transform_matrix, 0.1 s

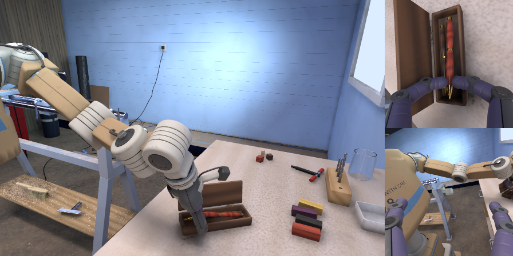R 315 -108 268, -24 97 -10, 93 19 -32, 126, tips 0 -74 146, 0 74 147. L 559 291 34, 8 48 -87, 56 -74 -36, 5, tips 0 12 130, 0 -9 131. Camera 728 -140 392, -39 87 -31, 91 42 2
right matrix: 0.292 0.927 -0.238 0.315 0.172 0.194 0.966 -0.108 0.941 -0.323 -0.103 0.268; gripper: 0.126; thumb: 0.000 -0.074 0.146; index: 0.000 0.074 0.147
left matrix: 0.822 0.564 0.080 0.559 0.463 -0.743 0.483 0.291 0.332 -0.360 -0.872 0.034; gripper: 0.005; thumb: 0.000 0.012 0.130; index: 0.000 -0.009 0.131

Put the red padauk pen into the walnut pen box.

right matrix: 0.291 0.927 -0.238 0.315 0.173 0.193 0.966 -0.108 0.941 -0.323 -0.104 0.268
left matrix: 0.822 0.564 0.080 0.559 0.463 -0.743 0.483 0.291 0.332 -0.359 -0.872 0.030; gripper: 0.000; thumb: 0.000 0.001 0.123; index: 0.000 0.006 0.122
